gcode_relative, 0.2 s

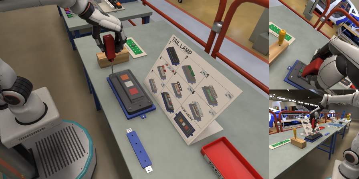R 508 -173 1092, 0 2 -100, 99 -15 0, 36, tips 22 36 176, 30 93 178, 6 94 178, -18 86 173, -39 89 155. Base. Camera 206 -824 1533, 39 58 -72, 83 -56 0

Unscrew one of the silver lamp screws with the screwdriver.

G91 G1 X-6.4 Y-42.4 Z2.1 A0.0 B0.0 C0.0 S20.5
